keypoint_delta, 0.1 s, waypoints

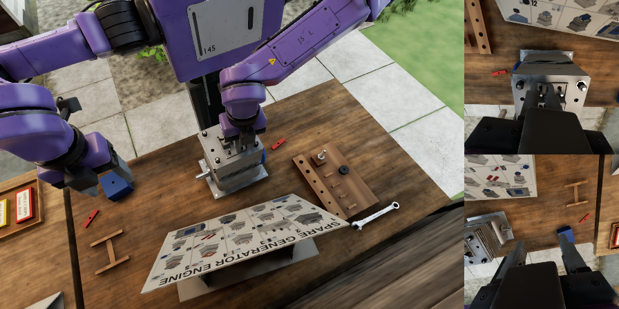R -259 414 158, 0 100 0, -91 0 -41, 60. L 7 513 291, 0 100 0, -96 0 -27, 16. Base. Camera 1539, -3 89 46, 100 4 0

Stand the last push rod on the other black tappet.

R500500501500500499500500498 L499499499501500502501500501 B500500500
